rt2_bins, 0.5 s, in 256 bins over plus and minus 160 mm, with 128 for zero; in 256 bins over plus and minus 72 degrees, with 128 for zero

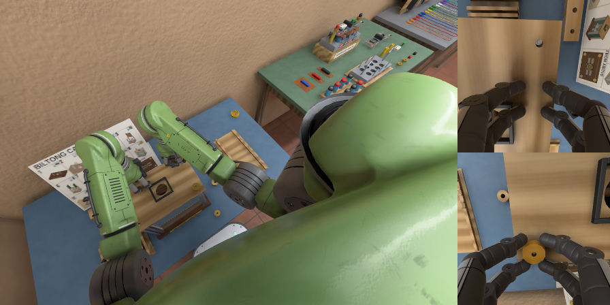R 459 -48 1018, 0 0 -100, 2 100 0, 14, tips 18 -15 146, 18 15 145, -18 13 144, -18 -13 144. L 454 111 1014, 2 0 -100, 100 2 2, 20, tips 18 18 146, 18 -18 146, -18 -18 147, -18 17 146. Base. Camera 82 -37 1659, 40 -26 -88, -56 -83 0

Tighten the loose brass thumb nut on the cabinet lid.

0 128 128 128 128 128 231 228 128 128 128 128 128 128 128 128 128 128 129 128 128 128 128 128 128 128 186 128 128 128 128 128 128 128 128 128 128 128 128 128 128 128
